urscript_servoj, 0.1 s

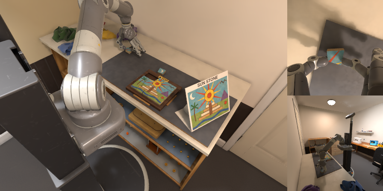R joints -53 64 -22 59 0 71 78, 595 471 843, 2 -4 -100, 41 -91 5, 35, tips 0 -31 158, 30 111 168, 0 27 160, -30 111 168. Torso joints 764. Base. Camera -64 -411 1570, 46 49 -74, 75 -66 3
servoj([-0.9287, 1.1253, -0.3895, 1.0340, 0.0081, 1.2432, 1.3698])
rq_move(197)
set_thumb([0.000, -0.031, 0.158])
set_index([0.030, 0.111, 0.168])
set_middle([0.000, 0.027, 0.160])
set_ring([-0.030, 0.111, 0.168])
set_torso([0.764])
set_base([0.000, 0.000, 0.0000])

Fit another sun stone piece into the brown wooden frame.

servoj([-0.9160, 1.0155, -0.3684, 1.1815, -0.0094, 1.1824, 1.2459])
rq_move(221)
set_thumb([0.000, -0.027, 0.157])
set_index([0.030, 0.108, 0.171])
set_middle([0.000, 0.021, 0.158])
set_ring([-0.030, 0.107, 0.171])
set_base([0.000, 0.000, 0.0003])
